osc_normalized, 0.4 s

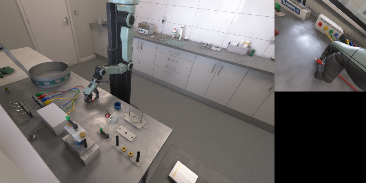R 332 -352 -3, 7 3 -100, 43 -90 0, 12, tips 22 34 129, 23 79 130, 7 52 89, -13 49 79. Base. Camera 1231 -344 745, -74 32 -59, 35 94 7

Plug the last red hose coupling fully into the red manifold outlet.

[0.002, 0.004, -0.004, 0.031, -0.058, -0.002, 0.87, 0.001, 0.024, -0.002, 0.005, -0.031, -0.006, 0.000, 0.000, 0.000, 0.000, 0.000, 0.000, 0.000, 0.000, 0.000]
